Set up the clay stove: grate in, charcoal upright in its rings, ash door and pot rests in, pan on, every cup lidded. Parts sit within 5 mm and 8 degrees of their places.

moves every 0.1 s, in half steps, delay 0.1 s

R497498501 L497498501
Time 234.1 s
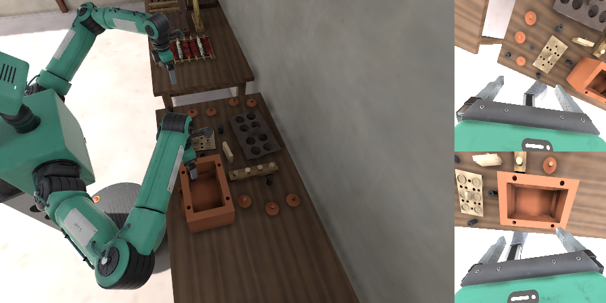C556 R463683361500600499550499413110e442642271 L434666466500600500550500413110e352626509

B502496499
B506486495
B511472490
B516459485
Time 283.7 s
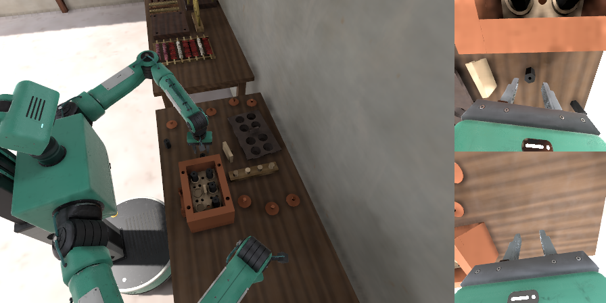C556 R517716280500600500524500403040e453662212 L468738412500600499400500496050e409664482

L498510500
L498502500500500500500
hold
L498498501
hold
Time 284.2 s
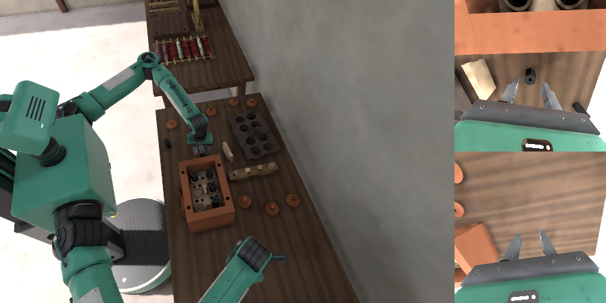C556 R517716280500600500524500403040e453662212 L468740412500600500400500496050e409666482

hold
L498510501
L498524501500498500500
L498540501
L498548501e510520492
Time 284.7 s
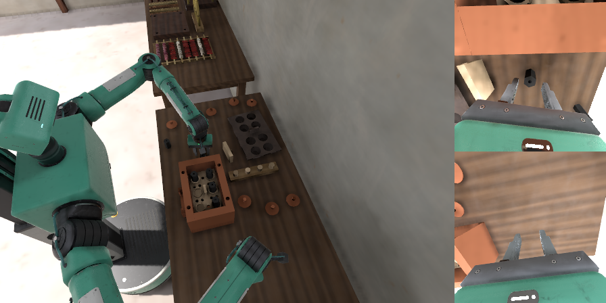C556 R517716280500600500524500403040e453662212 L468744412500600500400500495050e409667482

L496542501
L498530501500500498500
L498516501
L498504500
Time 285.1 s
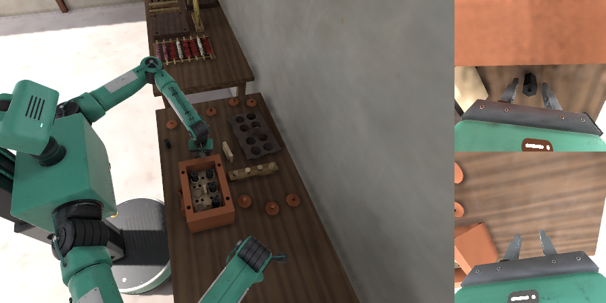C556 R517716280500600500524500403040e453662212 L468752413500600500400500495050e410671482

hold
L498498500500500500464
hold
hold
hold
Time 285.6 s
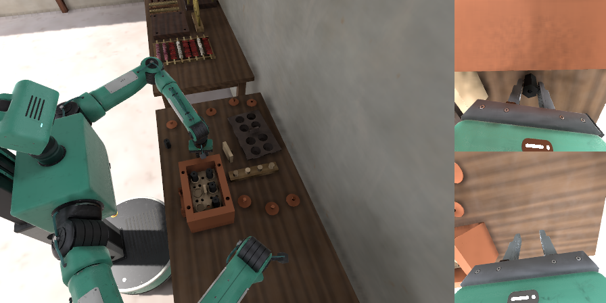C556 R517716280500600500524500403040e453662212 L468752412500600500400500495026e411672481

L498490501
L498476500
L497452495500494500500
L497426487500486500500
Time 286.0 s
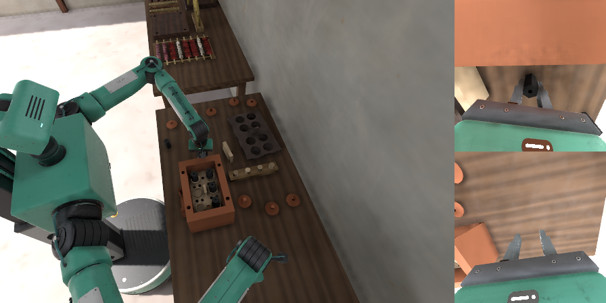C556 R517716280500600500524500403040e453662212 L468750412500600500400500495026e410671482

L499406479500478500500e504450491
L497396470500472500500e511446482
L497396464500468500500e511446480
L498402465500468500500e512446476
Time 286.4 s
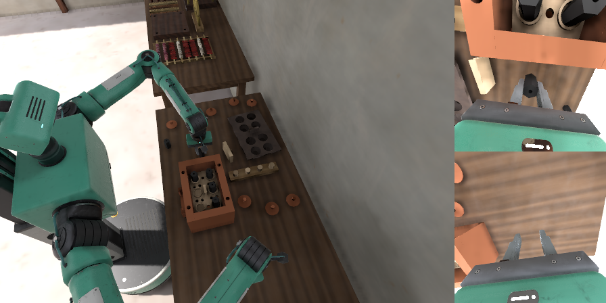C556 R517716280500600500524500403040e453662212 L468732408500600500402500480026e411661480

L498420465500466500500
L497442460500464502500
L498460458500462500500
L497474460500462500500
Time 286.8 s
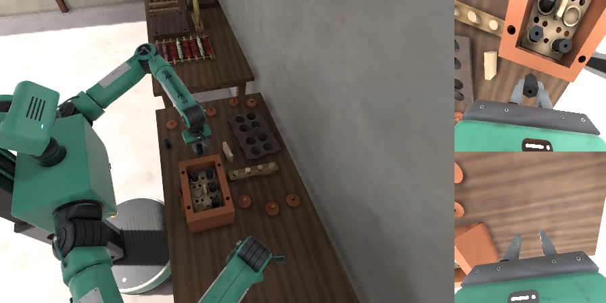C556 R517716280500600500524500403040e453662212 L468715400500600500410500456026e414651475

L496484460498462500500
L497492460498462500500e520484470
L498496458500462500500
L496498458500462500500
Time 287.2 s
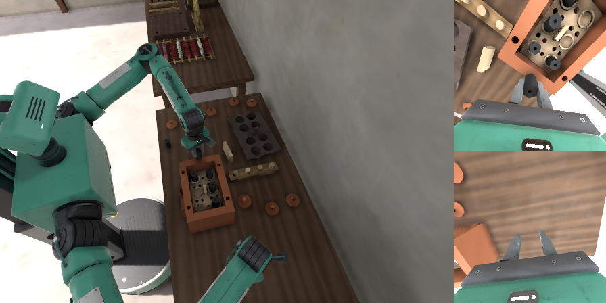C556 R517716280500600500524500403040e453662212 L468711391500600500427500432026e418647469

L496498458498462500500
L497498460498462500500
L497498460500462500500
L496498458500462500500e520484462
